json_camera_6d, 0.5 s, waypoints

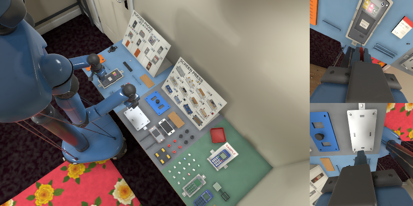R -141 21 1375, 0 41 91, -68 67 -30, 0. L -375 -173 1494, -1 40 91, 84 50 -22, 13. Base. Camera 1407, 0 -40 -92
{"right": {"position": [-0.141, 0.021, 1.375], "rotation": [0.729, 0.626, -0.276, -0.684, 0.666, -0.298], "gripper": 0.000}, "left": {"position": [-0.375, -0.173, 1.494], "rotation": [0.547, -0.764, 0.342, 0.837, 0.502, -0.216], "gripper": 0.013}, "base": [0.000, 0.000, 0.000]}

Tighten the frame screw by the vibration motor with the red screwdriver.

{"right": {"position": [-0.142, 0.021, 1.375], "rotation": [0.729, 0.626, -0.276, -0.684, 0.666, -0.298], "gripper": 0.000}, "left": {"position": [-0.402, -0.203, 1.508], "rotation": [-0.508, -0.789, 0.346, 0.861, -0.463, 0.208], "gripper": 0.000}, "base": [0.000, 0.000, 0.000]}
